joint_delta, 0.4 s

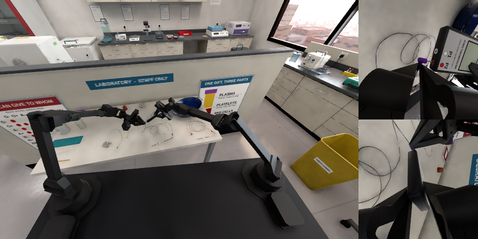R joints 48 53 44 22 33 56, 516 102 929, 36 71 -61, 18 59 79, 17. L joints 17 27 101 63 52 166, 480 193 883, 6 -75 -66, 16 -64 75, 4. Camera -126 -7 1509, 70 -6 -71, -9 -100 0

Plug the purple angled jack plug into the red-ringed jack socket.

R500500500499500501496 L503500496494499506496
